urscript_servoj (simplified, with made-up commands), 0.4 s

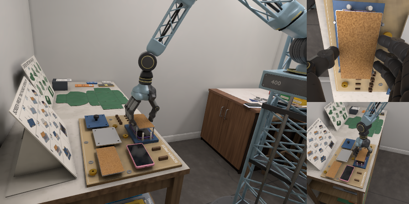R joints 48 52 8 102 -13 26 -20, 554 -446 98, 2 0 -100, 98 -22 2, 72, tips 0 -50 176, 30 46 178, 0 46 178, -30 46 178. Torso joints 715. Camera 1022 241 472, -58 -75 -32, -81 58 9
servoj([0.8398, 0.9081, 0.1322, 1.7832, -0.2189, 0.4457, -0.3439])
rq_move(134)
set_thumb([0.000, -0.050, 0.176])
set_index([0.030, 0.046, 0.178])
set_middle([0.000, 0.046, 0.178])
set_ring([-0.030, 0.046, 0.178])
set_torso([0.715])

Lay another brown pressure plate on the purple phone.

servoj([0.8387, 0.9134, 0.1306, 1.7820, -0.2195, 0.4404, -0.3432])
rq_move(159)
set_thumb([0.000, -0.043, 0.176])
set_index([0.030, 0.043, 0.178])
set_middle([0.000, 0.043, 0.178])
set_ring([-0.030, 0.043, 0.178])
